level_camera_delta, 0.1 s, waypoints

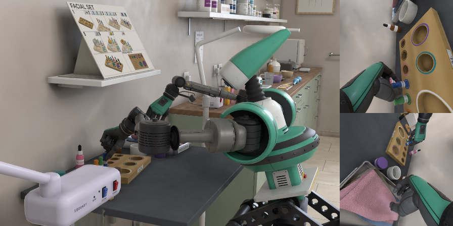R -48 452 2094, -21 90 39, -60 20 -78, 26, tips 15 26 124, 21 68 125, 4 67 125, -13 67 122, -27 70 109. L -235 503 1749, -52 83 -21, 37 0 -93, 5, tips 16 -33 124, 16 -60 125, 6 -45 63, -10 -43 56, -22 -42 50. Base. Camera 1343, 0 18 98, 100 -2 0

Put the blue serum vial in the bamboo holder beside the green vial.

R500500500t500500500i500500500m500500500r500500500l500500500 L500507501499500500495t502486496i502514496m500500500r500500500l501501501 B500499500
